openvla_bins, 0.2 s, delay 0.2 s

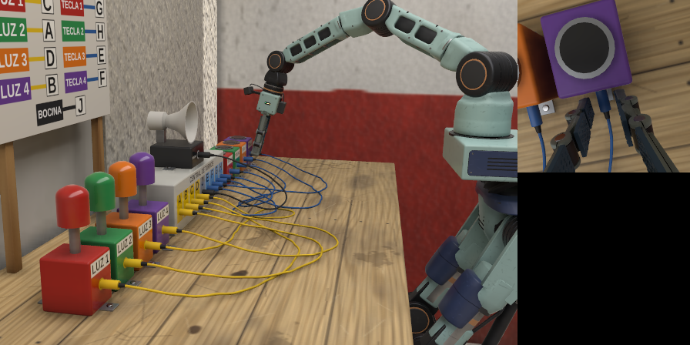R -5 -79 1941, -26 94 24, 16 -20 97, 30. Base. Camera 1205, 1 -98 -22

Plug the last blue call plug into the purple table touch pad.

132 118 125 128 128 128 55 128 128 128
